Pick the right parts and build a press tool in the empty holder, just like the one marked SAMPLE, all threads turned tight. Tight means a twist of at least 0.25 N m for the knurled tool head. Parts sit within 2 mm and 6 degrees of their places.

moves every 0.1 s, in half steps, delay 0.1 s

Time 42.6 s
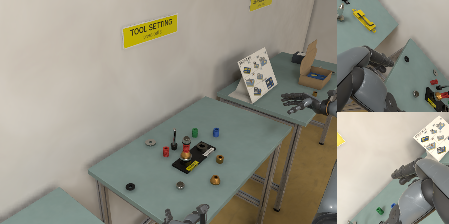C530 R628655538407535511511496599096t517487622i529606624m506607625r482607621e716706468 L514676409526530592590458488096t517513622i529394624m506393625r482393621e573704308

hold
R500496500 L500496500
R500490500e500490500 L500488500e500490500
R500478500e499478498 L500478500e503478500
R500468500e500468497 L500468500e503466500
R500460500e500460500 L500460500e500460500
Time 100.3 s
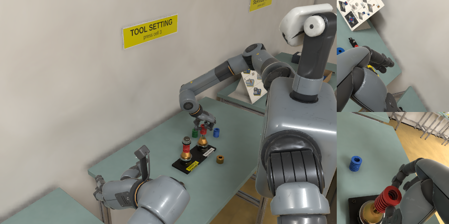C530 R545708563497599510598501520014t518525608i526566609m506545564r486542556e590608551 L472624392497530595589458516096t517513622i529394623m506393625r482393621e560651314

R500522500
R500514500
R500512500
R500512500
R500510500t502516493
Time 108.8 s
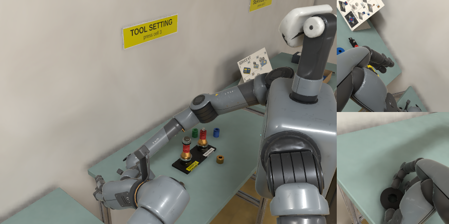C530 R461738497459591506525505597021t517520608i526572609m506544565r487541557e535640503 L472624392497530595589458516096t517513622i529394623m506393625r482393621e559651314

R504458502500508500500r500501500
R509440505500512500500m500500501
R519422512500516500500r500500501
R530408520500518500500t501504499i500495498
R542406527500520500500t501505499i499494498
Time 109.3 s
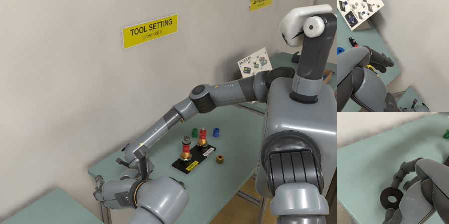C530 R464722499459591510535505593022t517520608i526572609m506545565r487542557e535629514 L472624392497530595589458516096t517513622i529394623m506393625r482393621e559651314

R550412533500520500500i499493498m500500499r500501499
R558422540501520498500t501506499
R565430543501520498500t501507498i499492497
R572436547501520498500
R578444550501522498500
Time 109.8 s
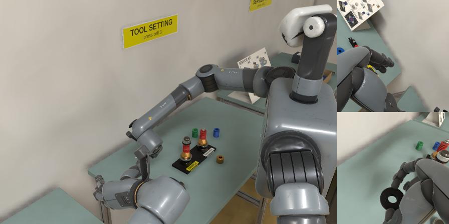C530 R479700509461591518551505586022t517520608i526572609m506545564r486543557e545616531 L472624392497530595589458516096t517513622i529394623m506393625r482393621e559651314

R581452552500522500500e563470556
R584460555500520500500e570472552
R587466557501520498500
R586470556501520498500
R587478557499520497500
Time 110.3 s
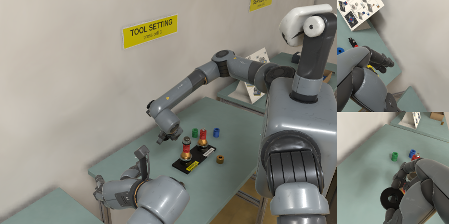C530 R502688524465590525566505575021t517520607i526572609m506545564r486543557e563608545 L472624392497530595589458516096t517513622i529394623m506393625r482393621e559651314

R589484558499520497500
R589490558500522500500
R591496559500522500500
R591502559501520498500t502506499i499493498
R589508558501520498500t502503499i500496499m500500499
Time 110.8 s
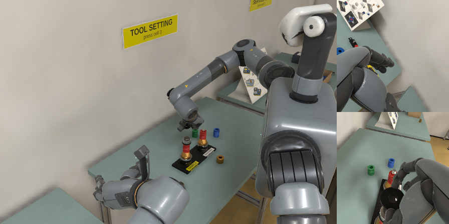C530 R526685541471591530579505561021t517520607i526572609m506545564r486543557e586600551 L472624392497530595589458516096t517513622i529394623m506393625r482393621e559651314

R586518556500520500500m500500501
R583530553500518500500r500499501
R571540546501516498500t501502499
R556546536501516498500m500500501
R534544522500512500500r500500501
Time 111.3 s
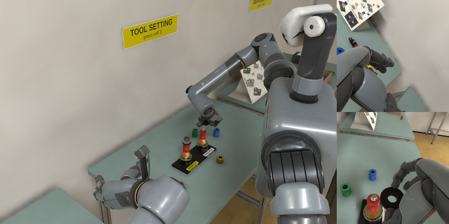C530 R548693555477591535588505546022t518520607i526572609m506545565r487542558e599596551 L472624392497530595589458516096t517513622i529394623m506393625r482393621e559651314

R517538511500508500500
R505526503
R502514501500502500500
R500506500500502500500t500503499
hold
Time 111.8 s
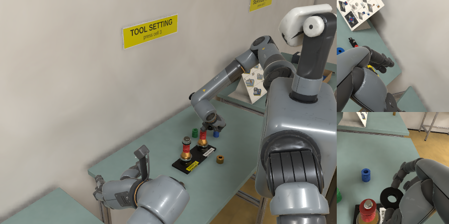C530 R551700557478591536591505541022t518520607i526572609m506545565r487542558e597599551 L472624392497530595589458516096t517513622i529394623m506393625r482393621e559651314

hold
hold
R485500515
R472502528503500499500
R468504531
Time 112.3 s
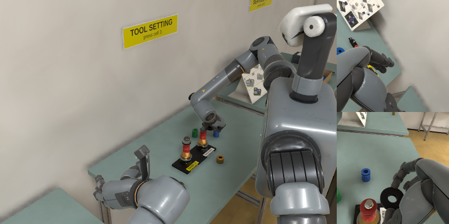C530 R549701559479591537591505541022t518520607i526572609m506545565r487542558e596600551 L472624392497530595589458516096t517513622i529394623m506393625r482393621e559651314

R472506528502500501500
R482506518502500501500
R492508507
R496508503
R500508500
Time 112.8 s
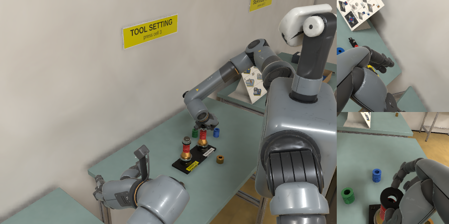C530 R544703564479590538591504541022t518520607i526572609m506545565r487542558e593603551 L472624392497530595589458516096t517513622i529394623m506393625r482393621e559651314

R502508501
R502510501
R500510500
R501510498
R501506498
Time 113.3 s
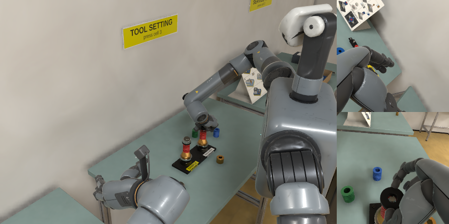C530 R544705565479590538591504541022t518520607i526572609m506545565r487542558e592604551 L472624392497530595589458516096t517513622i529394623m506393625r482393621e559651314

R500502500
hold
hold
R500506500
R500512500
R500512500
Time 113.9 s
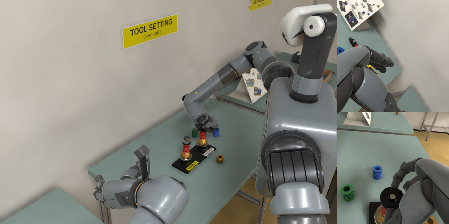C530 R544707565479590538591504541022t518520607i526572609m506545565r487542558e591605551 L472624392497530595589458516096t517513622i529394623m506393625r482393621e559651314

R500510500
hold
R498502499
hold
hold
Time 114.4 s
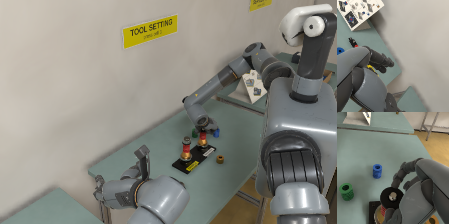C530 R544708565479590538591504541022t518520607i526572609m506545565r487542558e591606551 L472624392497530595589458516096t517513622i529394623m506393625r482393621e559651314

Rt500502500i500497499
Rt500501500i500499500
Rt500499500i500501500
Rt500498500i500501500
Rt500497500i500501500
Rt500497500i500502500
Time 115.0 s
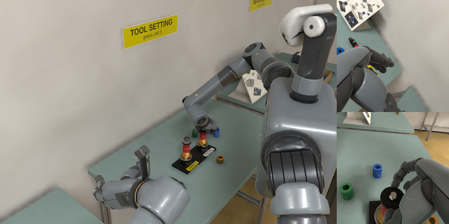C530 R544708565479590538591504541025t518518607i527575609m506545565r487542558e591606551 L472624392497530595589458516096t517513622i529394623m506393625r482393621e559651314

Rt500497500i500503499
Ri500503499
Ri500502500
Rt500499500m500499504r500499503
R500498500m500499507r500499505
R501492498m500499507r500499505
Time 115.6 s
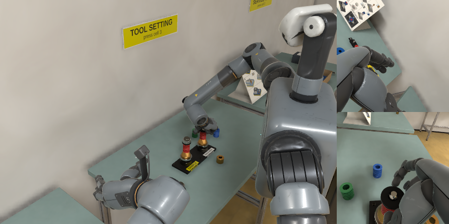C530 R544708565479590538591504541029t517516608i527578609m506544569r487541561e591606551 L472624392497530595589458516096t517513622i529394623m506393625r482393621e559651314

R504484497t500499500m500500505r500499505
R505472494m500500503
R507462490r500499503
R506462489m500500501
R505470491
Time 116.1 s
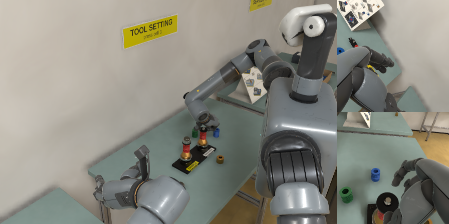C530 R545700563479590538591504541030t517515608i527578609m506544574r487540567e594601551 L472624392497530595589458516096t517513622i529394623m506393625r482393621e559651314

R503482495
hold
hold
hold
hold
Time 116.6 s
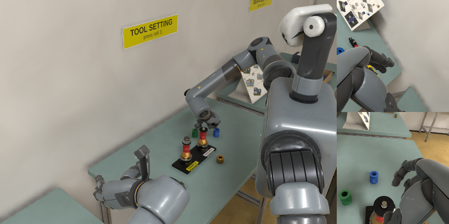C530 R546698562479590538591504541030t517515608i527578609m506544574r487540567e595600551 L472624392497530595589458516096t517513622i529394623m506393625r482393621e559651314

Rt500498503i500503505m500500504
Rt500492511i501512513m500506523
Rt499482514i502521514m500529543
Rt500476510i502523508m500552543
Ri501514502m500552527
hold
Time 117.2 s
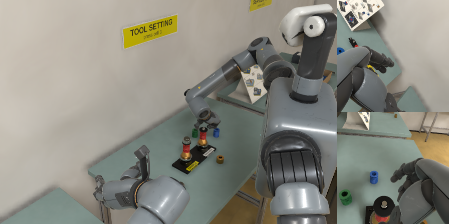C530 R546698562479590538591504541081t517494622i529604624m506579622r487540567e595600551 L472624392497530595589458516096t517513622i529394623m506393625r482393621e559651314

Rt500497500i500501500m500519500
Rt500499500
Rt500498500
hold
hold
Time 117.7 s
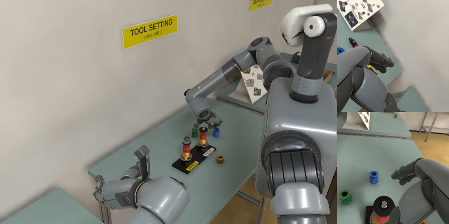C530 R546698562479590538591504541096t517487622i529605624m506607624r487540567e595600551 L472624392497530595589458516096t517513622i529394623m506393625r482393621e559651314

hold
R498482495499494497500t500503501i500497501m500496500
R494466486498486495500t500508502i499492501m500491500
R485458465495478493500t500511502i499488501m500487501
R475460444494472490500t500510501i499490500m500487501
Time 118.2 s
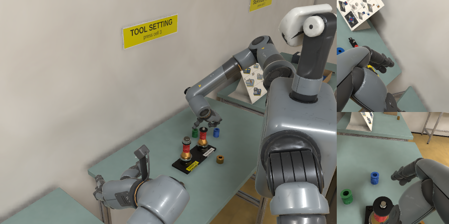C530 R545694560479591536588502548091t517492623i528598626m506601624r487540567e597597551 L472624392497530595589458516096t517513622i529394623m506393625r482393621e559651314

R468470427495468488500t500511500m500488500e475496500
R462482417493466487500t500510500i500494499m500489500e457506500
R460494413493466487500t500510500i499491500m500489500
R460504413491466486500t500510500i499490500m500495500
R460514413493466487500t500503500i500497500m500496500
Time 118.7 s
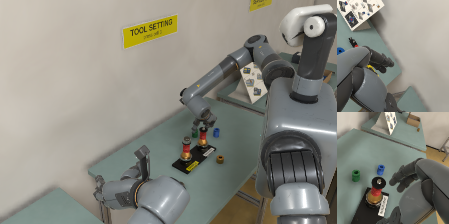C530 R536688538480595523569497572059t517508624i527585625m506583625r487540567e586600551 L472624392497530595589458516096t517513622i529394623m506393625r482393621e559651314

R462520412493466487500t500503500i500497500
R463528415493466487500t500499500i500500499
R463536420493464487500t500504499i500497499m500497499r500500499
R466548423491464486500t500501500i500499500m500499500r500501500
R467556429491466486500t500503500i500498500m500498500
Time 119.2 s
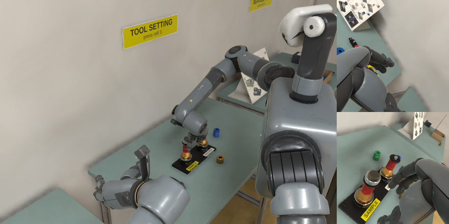C530 R526696515487598511541495591051t517513624i527580624m506579624r487540566e566612546 L472624392497530595589458516096t517513622i529394623m506393625r482393621e559651314

R471566439493466487500t499500500i500500501m500501500r500500501
R477576449493464487500i500501500
R486576463492468489500i500501500
R491568477493474492500
R494554490494480495500
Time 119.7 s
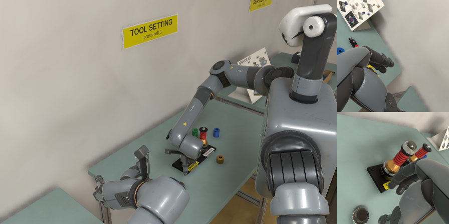C530 R520715500497600502510498599050t516513624i527580625m506580624r487540567e555623538 L472624392497530595589458516096t517513622i529394623m506393625r482393621e559651314

R497540496496484495500
R501524498499490497500
R500512500498496499500
R500504500
R500500500500500500500
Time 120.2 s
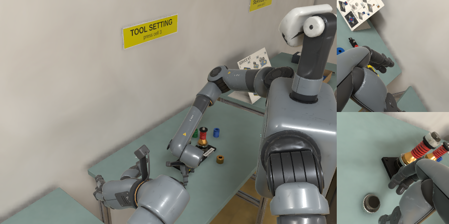C530 R519723499500600500500500600050t516513624i527580625m506580624r487540567e555626536 L472624392497530595589458516096t517513622i529394623m506393625r482393621e559651314

hold
hold
R486520502
R471540503
R477544501
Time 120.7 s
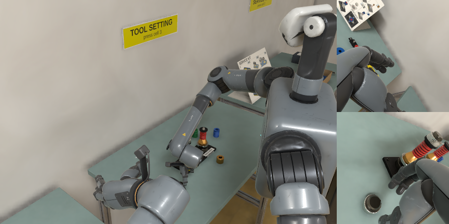C530 R517726499500600500500500600050t516513624i527580625m506580624r487540567e553628534 L472624392497530595589458516096t517513622i529394623m506393625r482393621e559651314

R488534501
R496524500
R500518500
R502512501
R502508501
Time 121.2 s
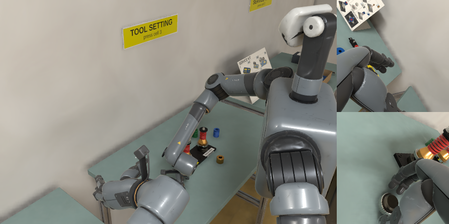C530 R515734499500600500500500600050t516513624i527580625m506580624r487540567e552632532 L472624392497530595589458516096t517513622i529394623m506393625r482393621e559651314

hold
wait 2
Rt500503500i500497500m500497500
Rt500505500i500495500m500495500
hold
Rt500505500i500495500m500495500
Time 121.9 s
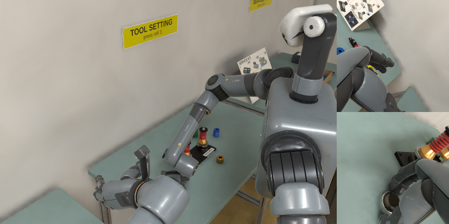C530 R515734499500600500500500600044t516516624i526577625m506577624r487540567e552632532 L472624392497530595589458516096t517513622i529394623m506393625r482393621e559651314

Rt500504500i499495500m500495500
Rt500504500i499494500m500495500
Rt500504500i499494500m500495500
Rt500499500i499494500m500495500
Ri500499500m500498500
